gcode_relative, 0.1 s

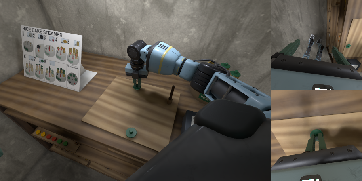R 600 -371 42, 0 0 -100, -77 -64 0, 13. L 376 163 291, 0 0 -100, 28 -96 0, 110. Base. Head -36 45. Camera 170 -48 536, 57 -42 -71, -59 -81 0

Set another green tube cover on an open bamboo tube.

T1 G91 G1 X-3.6 Y-7.0 Z13.9 A0.0 B0.0 C0.0 S8.7
